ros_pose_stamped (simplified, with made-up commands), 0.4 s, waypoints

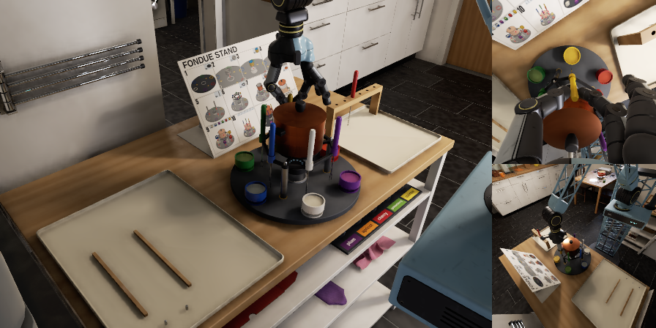R 683 -225 212, -3 -4 -100, -60 -80 5, 11, tips 0 -18 175, 30 95 177, 0 16 178, -30 95 176. Camera 71 637 727, 55 -61 -57, -74 -67 0
pose: {position: {x: 0.6833, y: -0.2251, z: 0.2119}, orientation: {x: 0.948, y: -0.316, z: -0.005, w: 0.024}}
gripper: {position: 0.0108}
thumb: {thumb_x: 0.0000, thumb_y: -0.0178, thumb_z: 0.1754}
index: {index_x: 0.0303, index_y: 0.0948, index_z: 0.1766}
middle: {middle_x: 0.0000, middle_y: 0.0163, middle_z: 0.1778}
ring: {ring_x: -0.0303, ring_y: 0.0945, ring_z: 0.1762}

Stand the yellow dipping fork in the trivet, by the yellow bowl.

pose: {position: {x: 0.6831, y: -0.2263, z: 0.2287}, orientation: {x: 0.948, y: -0.317, z: -0.005, w: 0.024}}
gripper: {position: 0.0212}
thumb: {thumb_x: 0.0000, thumb_y: -0.0260, thumb_z: 0.1750}
index: {index_x: 0.0303, index_y: 0.1038, index_z: 0.1716}
middle: {middle_x: 0.0000, middle_y: 0.0236, middle_z: 0.1776}
ring: {ring_x: -0.0303, ring_y: 0.1030, ring_z: 0.1717}
